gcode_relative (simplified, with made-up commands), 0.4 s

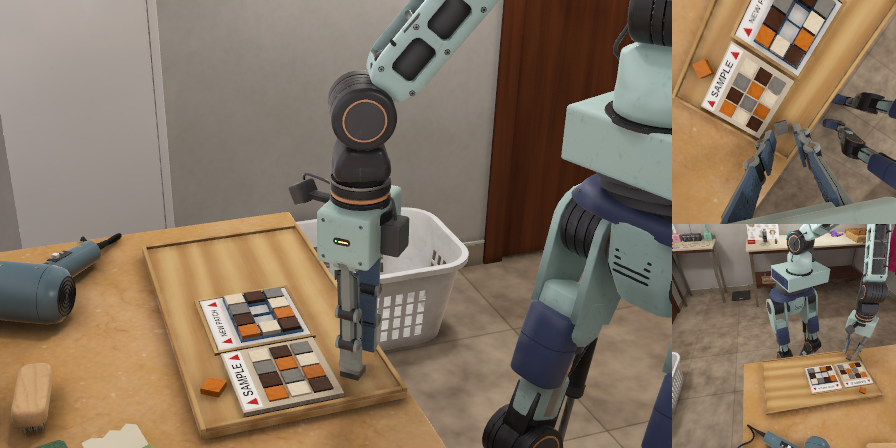R 518 -35 55, 0 0 -100, -89 -46 0, 31. Base. Camera 1099 660 653, -55 -70 -44, -79 62 0

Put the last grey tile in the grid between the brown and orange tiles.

G91 G1 X0.3 Y0.7 Z-5.4 A0.0 B0.0 C0.5 S30.7
